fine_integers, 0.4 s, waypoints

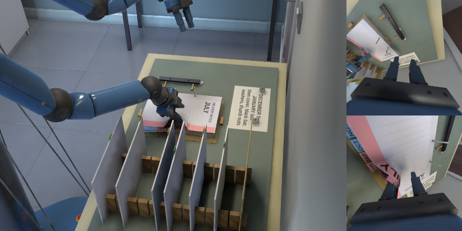R 564 162 87, 35 40 -85, 16 87 47, 37. L 596 482 244, 30 -36 -88, 76 65 0, 30. Base. Camera 650 -1074 1214, -6 73 -68, 100 3 -6
56414,16177,8689,3446,27282,6558,3656,59555,48206,24415,11270,24405,-2805,3026,0,0,0

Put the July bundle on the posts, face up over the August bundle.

56138,14659,8300,3322,27577,5488,4956,59542,48181,24447,11272,24404,-2798,3026,-9,-13,-3
